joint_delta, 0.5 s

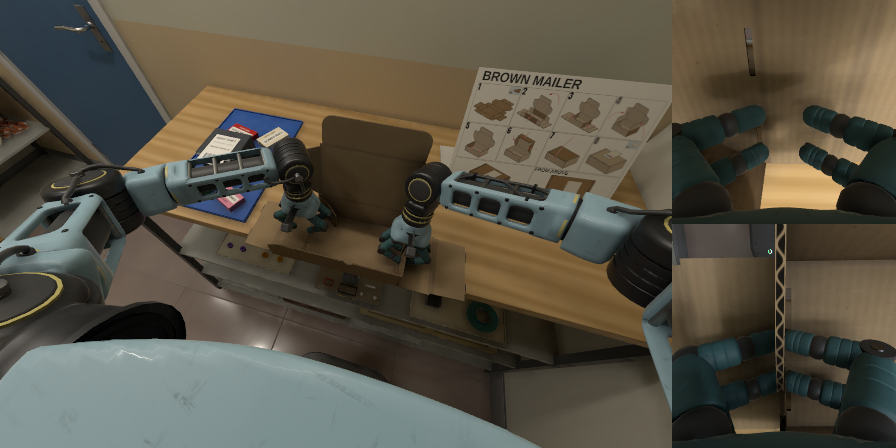R joints 80 20 -105 84 96 -78 -28, 411 -54 856, -26 0 -96, -1 100 0, 0, tips 19 -8 107, 19 6 107, -19 6 103, -19 -7 104. L joints 54 50 -72 107 -115 87 145, 431 198 868, 0 0 -100, -1 100 0, 26, tips 19 21 108, 19 -21 108, -19 -20 108, -19 21 108. Torso joints 738. Base. Head 17 57. Camera 114 20 1425, 52 15 -84, 29 -96 0

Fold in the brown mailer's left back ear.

R484482500455519486469500t500505497i500492494m500493498r500507497 L510451496440494500487502t500501501i500498501m500496502r500501501 T499 B500500500 E500500
